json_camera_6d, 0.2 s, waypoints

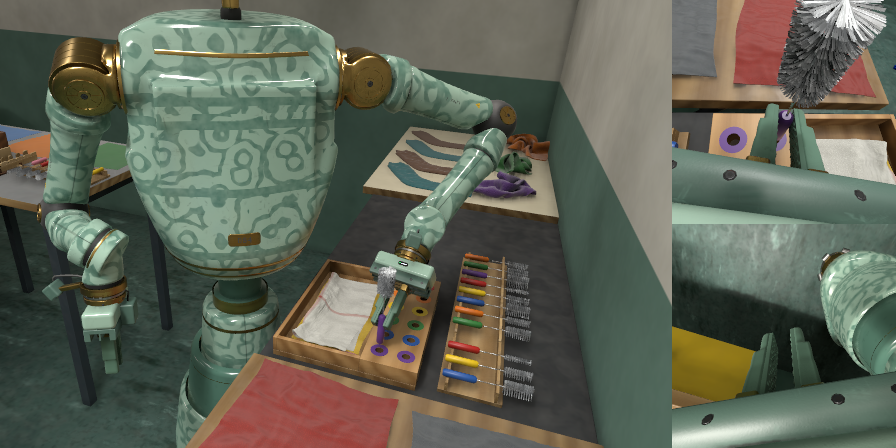R -380 236 856, -3 95 31, -19 -31 93, 15. L 84 173 897, -43 82 -38, -86 -25 44, 13. Base. Camera 646, 5 -90 -43
{"right": {"position": [-0.380, 0.236, 0.856], "rotation": [-0.982, 0.033, -0.184, -0.185, -0.308, 0.933], "gripper": 0.015}, "left": {"position": [0.084, 0.173, 0.897], "rotation": [-0.263, -0.514, -0.816, -0.862, -0.255, 0.438], "gripper": 0.013}, "base": [0.000, 0.000, 0.000]}

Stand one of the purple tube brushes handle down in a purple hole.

{"right": {"position": [-0.380, 0.236, 0.856], "rotation": [-0.982, 0.033, -0.184, -0.185, -0.308, 0.933], "gripper": 0.015}, "left": {"position": [0.084, 0.178, 0.899], "rotation": [-0.263, -0.514, -0.817, -0.862, -0.255, 0.438], "gripper": 0.010}, "base": [0.000, 0.000, -0.001]}
